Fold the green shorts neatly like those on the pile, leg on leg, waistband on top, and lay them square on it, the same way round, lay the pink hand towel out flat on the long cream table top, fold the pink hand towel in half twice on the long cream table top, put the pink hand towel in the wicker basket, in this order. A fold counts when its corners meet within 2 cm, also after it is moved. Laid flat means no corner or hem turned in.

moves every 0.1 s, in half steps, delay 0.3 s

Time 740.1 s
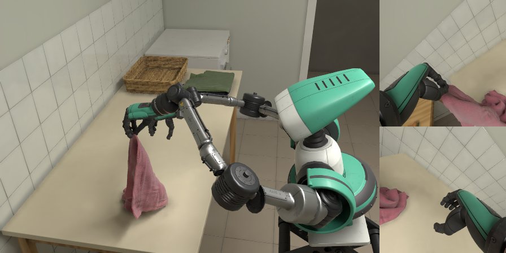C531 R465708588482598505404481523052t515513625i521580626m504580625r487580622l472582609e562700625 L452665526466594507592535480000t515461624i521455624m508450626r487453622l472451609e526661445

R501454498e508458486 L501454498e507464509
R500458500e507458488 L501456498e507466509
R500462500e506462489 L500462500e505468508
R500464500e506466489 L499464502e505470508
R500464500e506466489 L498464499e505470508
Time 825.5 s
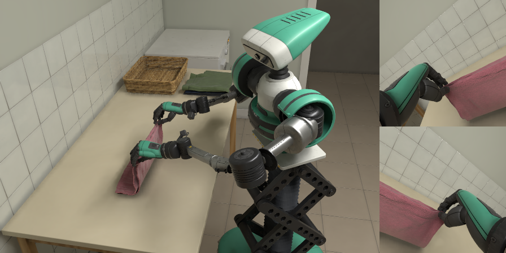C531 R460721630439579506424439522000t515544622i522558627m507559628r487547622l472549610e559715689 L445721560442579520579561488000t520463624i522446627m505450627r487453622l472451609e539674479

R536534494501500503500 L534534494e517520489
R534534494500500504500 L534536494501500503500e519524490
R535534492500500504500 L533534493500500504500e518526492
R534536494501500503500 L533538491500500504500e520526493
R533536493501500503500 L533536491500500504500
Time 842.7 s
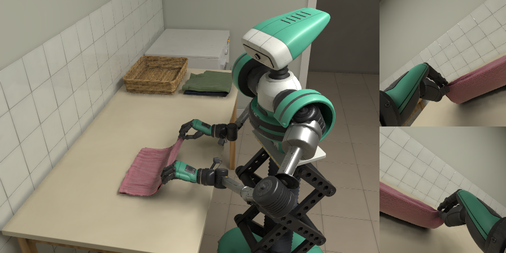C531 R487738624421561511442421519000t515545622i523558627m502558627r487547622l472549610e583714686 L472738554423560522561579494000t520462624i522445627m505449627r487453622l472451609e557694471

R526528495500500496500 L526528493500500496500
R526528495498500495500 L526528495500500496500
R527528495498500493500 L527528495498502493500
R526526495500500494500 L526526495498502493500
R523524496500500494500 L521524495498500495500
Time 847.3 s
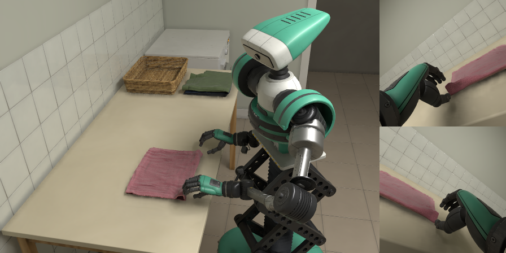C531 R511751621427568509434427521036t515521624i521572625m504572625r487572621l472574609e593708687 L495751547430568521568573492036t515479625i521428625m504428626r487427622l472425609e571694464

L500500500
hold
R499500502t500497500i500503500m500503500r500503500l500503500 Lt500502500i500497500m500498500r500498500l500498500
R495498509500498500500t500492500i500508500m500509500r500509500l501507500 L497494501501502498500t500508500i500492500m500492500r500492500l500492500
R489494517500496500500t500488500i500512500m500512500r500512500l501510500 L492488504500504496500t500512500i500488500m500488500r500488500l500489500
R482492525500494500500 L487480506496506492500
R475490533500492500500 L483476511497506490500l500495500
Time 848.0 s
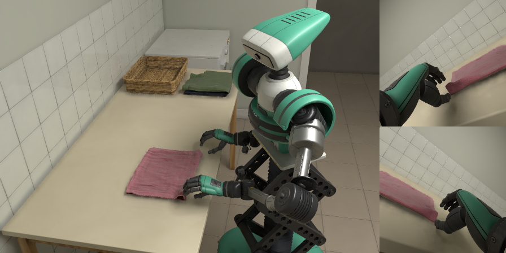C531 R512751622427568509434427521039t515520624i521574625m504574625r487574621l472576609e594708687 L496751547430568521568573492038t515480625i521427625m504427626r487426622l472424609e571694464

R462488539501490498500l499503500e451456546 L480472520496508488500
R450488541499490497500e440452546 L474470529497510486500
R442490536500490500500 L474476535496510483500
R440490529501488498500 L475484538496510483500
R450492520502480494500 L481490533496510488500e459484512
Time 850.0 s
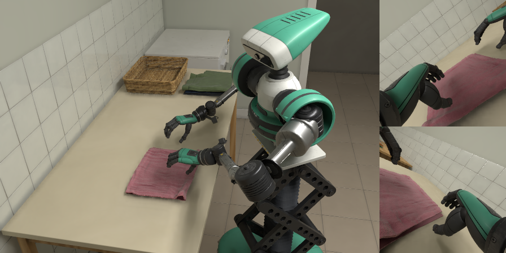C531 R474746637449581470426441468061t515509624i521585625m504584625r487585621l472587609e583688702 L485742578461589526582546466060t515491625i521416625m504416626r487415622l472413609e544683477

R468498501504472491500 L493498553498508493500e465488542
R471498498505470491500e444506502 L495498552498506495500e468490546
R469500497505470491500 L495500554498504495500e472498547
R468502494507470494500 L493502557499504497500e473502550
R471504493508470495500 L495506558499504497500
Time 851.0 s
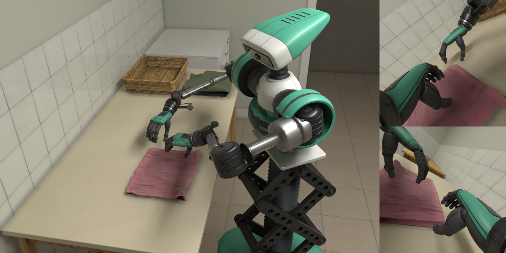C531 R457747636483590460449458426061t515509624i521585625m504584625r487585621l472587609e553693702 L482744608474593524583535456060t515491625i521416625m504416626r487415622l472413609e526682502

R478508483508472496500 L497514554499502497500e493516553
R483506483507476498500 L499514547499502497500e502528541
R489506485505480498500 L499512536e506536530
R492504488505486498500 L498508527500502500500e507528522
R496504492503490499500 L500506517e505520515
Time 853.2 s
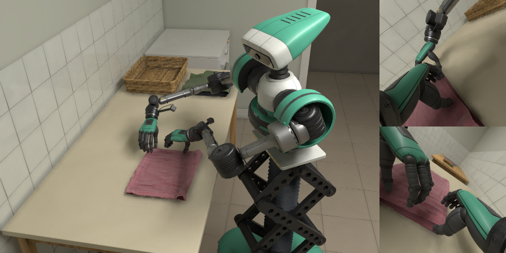C531 R449754630502595468477470408061t515509624i521585625m504584625r487585621l472587609e530702689 L480753628478595523582531451060t515491625i521416625m504416626r487415622l472413609e528699522

hold
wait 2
R501500498
R501502498t499500500
hold
hold
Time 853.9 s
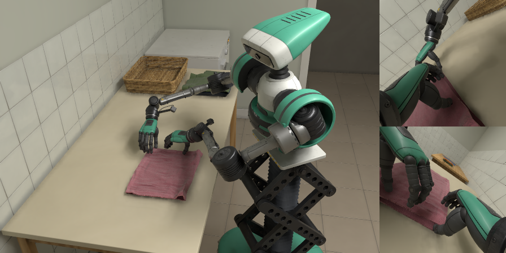C531 R449755630502595468477470408061t515509624i521585625m504584625r487585621l472587609e530702689 L480754628478595523582531451060t515491625i521416625m504416626r487415622l472413609e529701522

R500502500
R501504498
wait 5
L500502500
L500504500
hold
L498502499
L497504501
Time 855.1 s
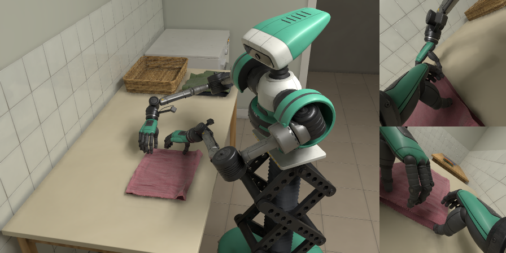C531 R450755630502595469477470407060t515509624i521585625m504584625r487585621l472587609e530702689 L480754628478595523582531451060t515491625i521416625m504416626r487415622l472413609e529701522

Rt501500500 Lt501500500
hold
L500502500
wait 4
R500504500 L502502501
L504502501
L506502500
R501504498t500499500 L508502501
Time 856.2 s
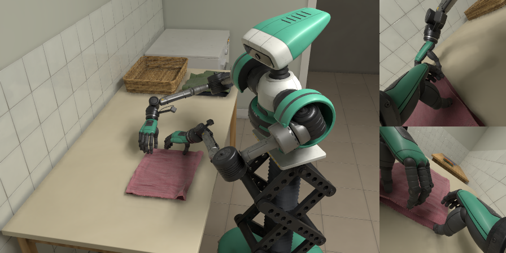C531 R450755630501595469477470407060t515509624i521585625m504584625r487585621l472587609e530702689 L480755628478595523582531451060t515491624i521416625m504416626r487415622l472413609e529701522

L508504501t501502500
L508504501
L509502499t501504500
L509502499
L506504500t501505500
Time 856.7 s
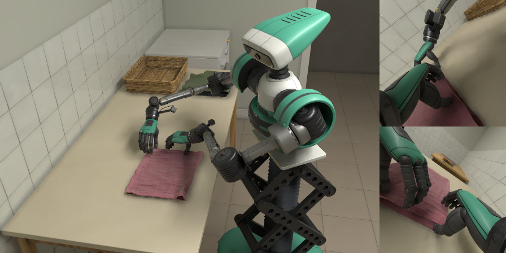C531 R449755630501595469477470407060t515509624i521585625m504584625r487585621l472587609e530702689 L481755629478595523582531451058t515489624i521416625m504416626r487415622l472413609e530702522

L504504501t501506500
Rt499498500
Lt501507500
hold
Rt498498500 Lt501508500
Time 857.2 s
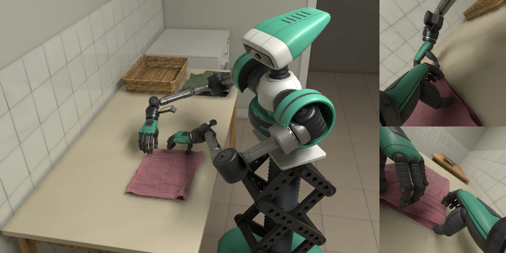C531 R450755630502595469477470407060t516509624i521585625m504584625r487585621l472587609e530702689 L483755629478595523582531451058t515488624i521416625m504416626r487415622l472413609e530702522

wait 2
R500500500 L500500500t501508500
R500498500t498498501 L500496500e507512498
R499494502 L500492500501498498500t502508500e510516497
R499490502 L499486497e507512498
R499486502498498499500t498499500 L499480497e505508498
R501484503t500501499 L499476497500498500500t500499500e505508498
R499484504502498501500 L500476496500494500500t499495500e507510498
R499484504504500500500 L501478492500490500500t499494500e507512498
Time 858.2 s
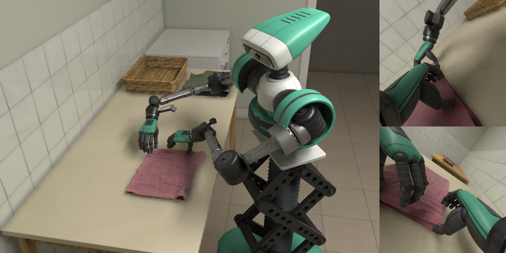C531 R450754630502595469477470408062t514508625i521585625m504584625r487585621l472587609e530702689 L483753629479595523582530452066t516496624i521416625m504416626r487415622l472413609e531704521

R497486503504500500500 L499480487500490500500e506508496
R497488503504500500500t501500500 L499482485500490500500t499498500e503502493
R494488504504500500500 L500480483499490502500
R495490502504500500500 L500482483499492502500
R497492503503500499500 L499486485500494500500
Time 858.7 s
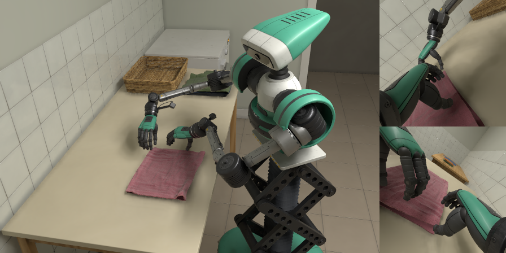C531 R449750631502595470477472407061t514509624i521585625m504584625r487585621l472587609e529700690 L483747627478595522585530457062t516492624i521416625m504416626r487415622l472413609e533707521

R497492503503498499500 L500488487500496500500
R497494503 L501490492500496500500
R497496501 L500494494
R500498500 L501496498
hold
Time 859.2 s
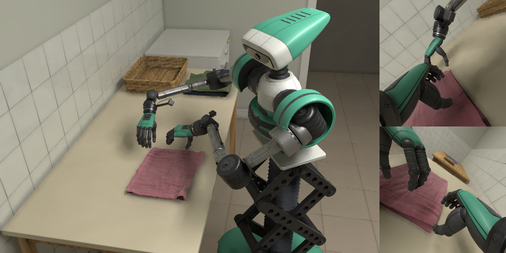C531 R448748632503596474478475406061t515509624i521585625m504584625r487585621l472587609e528698690 L483743623476595521588531463061t515491624i521416625m504416626r487415622l472413609e533707518

hold
hold
hold
Re498486506
Re495478509
R500498500502502501500t500504500i500496500m500496500r500496500l500496500 L499500497t500496500i500504500m500504500r500504500l501504500
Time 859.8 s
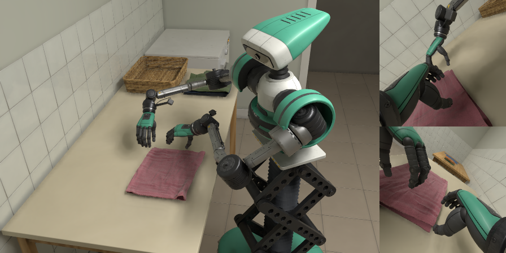C531 R448747632503596474478475406061t515509624i521585625m504584625r487585621l472587609e528698690 L483742622476595520588530464061t515491624i521416625m504416626r487415622l472413609e533706518

R500496500500506500500t500510500i500490500m500491500r500490500l500490500 L498500495t500491500i500510500m500510500r500509500l501510500
R502494501497510501500t500512500i500488500m500488500r500489500l500489500e510484514 L495496492499498497500t500488500i500512500m500512500r500511500l500512500
R503492499497514503500t500508500i500497500m500499500r500495500l500496500 L490494488t500494500i500503500m500501500r500506500l500505500
R503490499497520503500t500499500i501500500m500499500 L485494484500498496500t500501500i501500500m500501500r500501500
R503490499497526503500t500501500i500498500m500497500r500498500l500498500 L482494478498498495500t500498500i500502500m500502500r500502500l500501500
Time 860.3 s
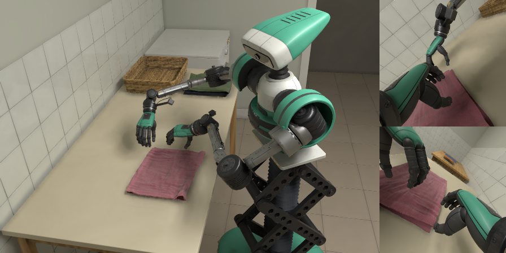C531 R448747632502596474475475406048t515515624i521578625m504578625r487578622l472580609e528695692 L482742621476595520588530464049t515486625i521422625m504422626r487421622l473420609e533706517

R503490499494528504500t501511498i500493499m500495499 L480494473498496495500t501490498i500506499m500505499l500502500
R504490500494530504500t500501500i500499500m500499500r500499500l501500500 L476494472498496495500t500499500i500501500m500501500r500501500l500499500
R505490498494530504500t500503500i500498500m500499500r500499500l500499500 L476496472498498495500t500498500i500501500m500501500r500501500l500501500
R505492498494530504500t499497501i500501501 L477494470498498495500t501486497i500507499m500505499e493484485
R505494498494530504500l500499500 L477496470498496495500t500499500i500500501m500501500e493484485
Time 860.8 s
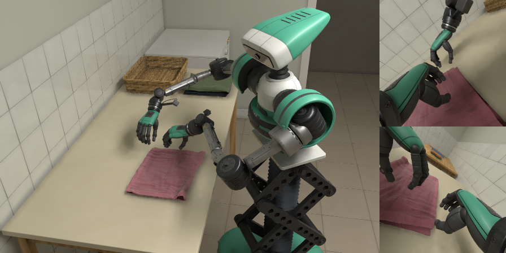C531 R448744632493595470457471415032t516524624i521571625m504572625r487573622l472575609e533688698 L478741616480596518590526466034t516477624i521429625m504427625r487427622l473425609e532705515

R505494498494530504500 L475498469498496495500t499503501i500498501
R505496498494530504500 L475498469498496495500
R505496498496530505500 L475496469498496495500i500499500
R505498498496530505500 L476498467498498495500
R505498498494530504500 L476500467498498493500t500501500
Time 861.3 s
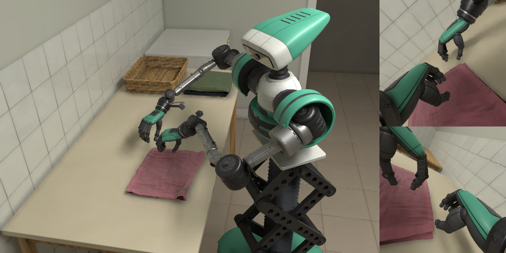C531 R449743631481593469436464432035t515522624i521572626m504572625r487572621l472575609e538674703 L471740608484598515593520468033t515476624i521429626m504429625r487428622l472425609e531701511

R505498498495530502500e494476498 L476500467498496493500
R505498498497528501500 L474498467498496495500
R504500500499528497500e487480495 L472500466497498497500
R503502497502528490500 L473504464498498495500
R503504497503526486500 L474506462
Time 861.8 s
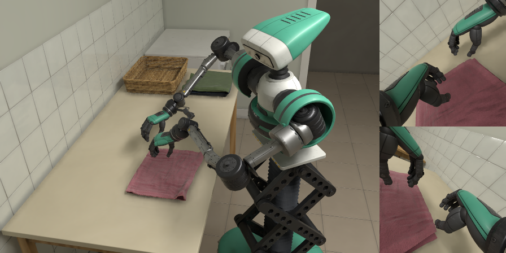C531 R450742631470591472421460454035t515522624i521572626m504572625r487572621l472575609e537664703 L465740599489599513594514470035t515478625i521428626m504428625r487428622l472425609e531699508

R503504497504526484500 L472506462500498496500
R505506498504526484500 L472510462498498495500e499486491
R506510496502526484500 L471512463497500497500
R506512496502526484500 L470516461497500497500
R505514498504526484500 L471520459498498495500
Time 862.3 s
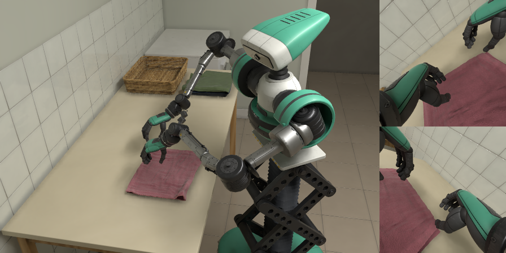C531 R451743631474595481408469476035t515522624i521572626m504572625r487572621l472575609e531657700 L457741589493599511595510472035t515478625i521428626m504428625r487428622l472425609e531697504

R503514497504526484500e455470460 L471520459498498495500
R506516496504526484500 L469522458498498495500
R506518496503526486500 L469522458
R505520498503526486500e459478455 L469524458499498497500
R505520498504524484500e462478454 L471524459498498495500
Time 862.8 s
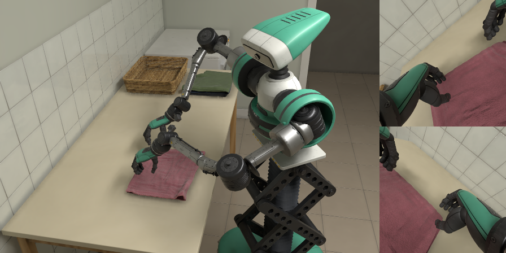C531 R453747630484598488401484499035t515522624i521572626m504572625r487572621l472575609e520649692 L449746578498600508596505473035t515478625i521428626m504428625r487428622l472425609e531695503

R505516498503522486500e470488461 L473520464
R505514498502518490500e478494473 L477518470499500497500
R504510500501512492500 L485512477
R504508500502508494500 L490508486498498499500
R503504499501504498500
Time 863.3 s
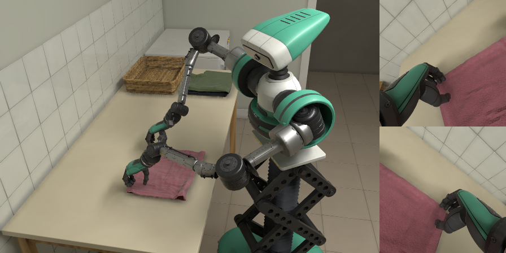C531 R455753629495600493402497521035t515522624i521572626m504572625r487572621l472575609e510645681 L440753568501600507596501474035t515478625i521428626m504428625r487428622l472425609e530695504

R500500500500502500500 L499500497500500500500
hold
hold
R500500500 L502502501
R500502500
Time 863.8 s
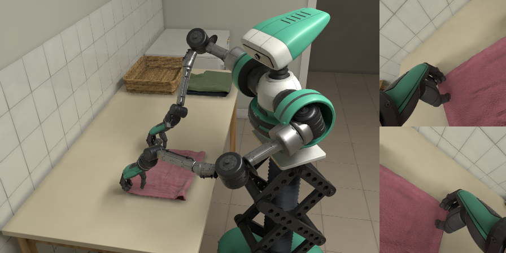C531 R455754629498600494404500527035t515522624i521572626m504572625r487572621l472575609e508645678 L438754565502600506597500474035t515478625i521428626m504428625r487428622l472425609e530695505

R502504501 L502504501
R503504499 L502506501
R503506499 L503508499
R503506499500498500500 L503506499
R502504501 L503504499
R502502501 L502502501
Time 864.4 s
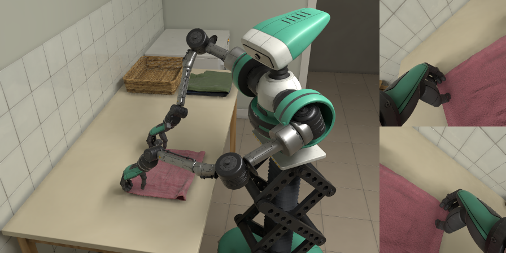C531 R456755629498600494404500527035t515522624i521572626m504572625r487572621l472575609e507645678 L439755565502600507597500474035t515478625i521428626m504428625r487428622l472425609e530696505

R502502501
L500500500
hold
hold
L500502500
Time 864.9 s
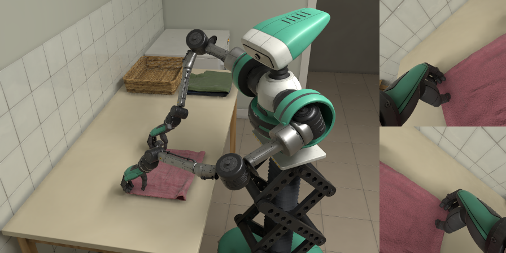C531 R456756629498600494403500526035t515522624i521572626m504572625r487572621l472575609e507646678 L439756565502600507597500474035t515478625i521428626m504428625r487428622l472425609e530696505

R500502500
R500506500 L500504500
R501506498 L500506500
R501506498 Lm499500500
hold
Rm500501501 L500506500
R500504500t501499500i500500499 Lt501500499m500499500
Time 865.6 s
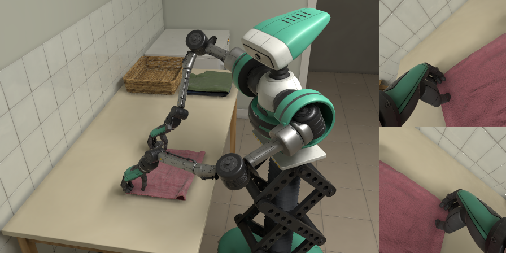C531 R456757629498600494403500526035t515522624i521572626m504572625r487572621l472575609e507647677 L439757565502600507597500474035t515479625i521428626m504428625r487428622l472425609e530696506

L500506500
R500506500 Li500499499
L500506500
Rm500502501 L500508500
Lt501496500i500502500m500500501r500504500l500504500
Ri500500501 Lt501489499i500506500m500502500r500505500l500506500
Rt501500500 Lt502481496i500510499m500504499
Rm500503501 Li500510498m500505499r500503500l500503500
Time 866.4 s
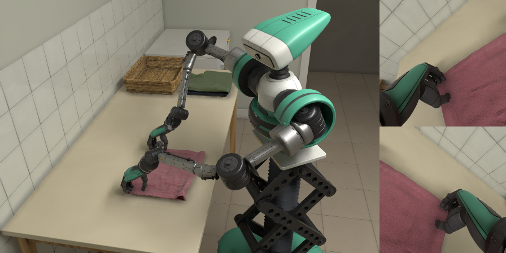C531 R456757629498600494403499526035t515521624i521572625m504571625r487572621l472575609e506647677 L439757565501600507597501474036t515479624i521428625m504428625r487428622l472425609e530697506

Lt500493498i500506499r500504500l500503500
Lt499501501i500502500r500505500l500504500
Lt499505502i500499501m500501501
Rt500504500i500495500m500497501r500496500l500497500 Lt499499501i500502500m500502501l500503500
Rt500505500i500494500m500496500r500495500l500496500 L502506501t501485495i500510497m500506499r500502500l500502500
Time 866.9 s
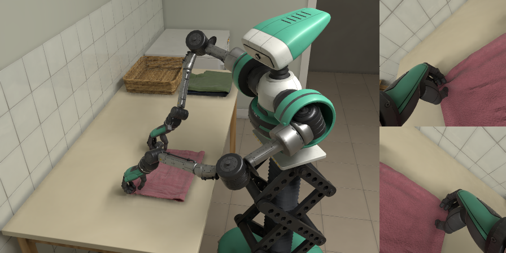C531 R456757629498600494403499526035t515522624i521572626m504571625r487572621l472575609e506647677 L439758565501600507597501474013t517463621i521437624m504433624r487435622l472432609e530697506

Ri500494500m500495500r500495500l500495500 Lt503471486i499517494m500511497r500502500l500502500
Rt500505500i500493500m500495500r500495500l500495500 L503508499t503471485i499517494m501511497r500503500l500503500
Ri500493499m500496500r500495500l500495500 Li499517494r500503500
Rt500505500i500493499m500496500r500495500l500495500 L501508498t504474486i500518493m501510497r500503500l500503500
R502506501t500506500i500493500m500496501r500495500l500495500 L500508500t504473485i500519493m500510497r500503500l500503500
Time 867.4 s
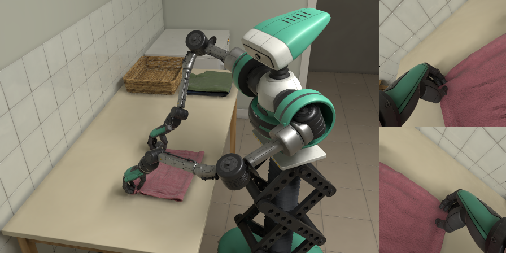C531 R456757629498600494403499526027t515525624i521566626m504567625r487567622l472570609e506647677 L439758565501600507597501474004t516458620i520441623m504438623r487439622l472437609e530697506

Ri500495500m500496501r500495500l500494500 Lm500510497r500503500l500503500
R502508501t500503499i500494499m500495500r500495500l500494500 Lt504472484i498520492m500511496l501503500
Ri500492499m500494500r500495500l500494500 Lt503471484i497520492m500511496r500502500
Rm500494500r500495500l500494500 Li497521492r500502500l500502500
R504506501i500498499m500495500r500495500l500494500 L503510499t504470483i499521491m500511496
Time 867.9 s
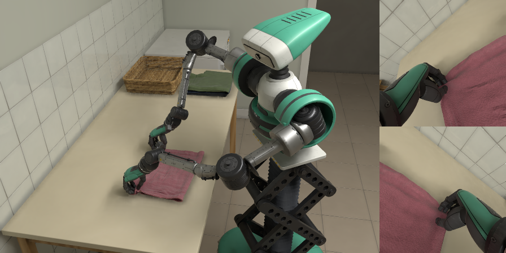C531 R456757629498600494403499526019t515527625i521560626m504562626r487559622l472562609e506647677 L439758565501600507597501474002t517458621i522441624m505440624r487444622l472441609e530697506

Rm500494500r500495500l501494500 Li504522491r500502500l500502500
Rm500494500r500495500l501494500 Lt507469483m501511496
Rm500494500r500494500
Rt502515497i499493498m500497498r500498500l500500499
Rt504531490i499484494m501494496 L503508499t507468482m501512495r500501500l500501500
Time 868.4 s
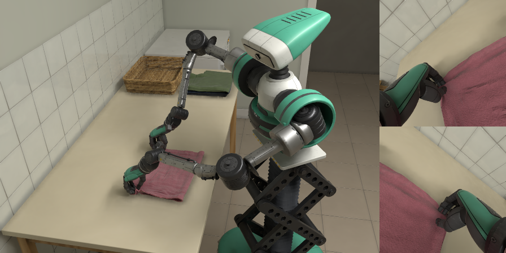C531 R456757629498600494403499526015t514526625i522557626m504555626r487552622l472552610e506647677 L439757565501600507597501474002t513458621i516442625m504442624r487446622l472444609e530697506

Rt506543480i498477490m501491494l500501500 Li504523490
Rt506540479i498479490m501489494r500499500 L501510498
Rl500498500 Lr500501499
R499506502t507539480i498479490m500487494
Rt507539480i498478490
